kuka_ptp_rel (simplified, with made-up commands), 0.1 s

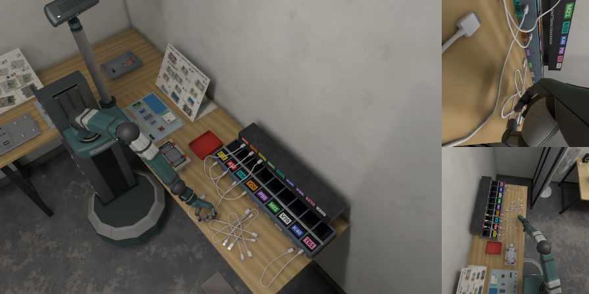R joints -19 65 83 -22 -56, 738 218 33, 58 -32 -74, 49 87 0, 7, tips 18 31 106, 18 63 108, 6 43 74. Torso joints 711. Base. Camera 1367 -139 1703, -46 34 -82, 63 78 -3

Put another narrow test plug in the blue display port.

PTP_REL {A1 0.13, A2 0.82, A3 -1.20, A4 0.40, A5 -0.08}
GRIP(6.8)
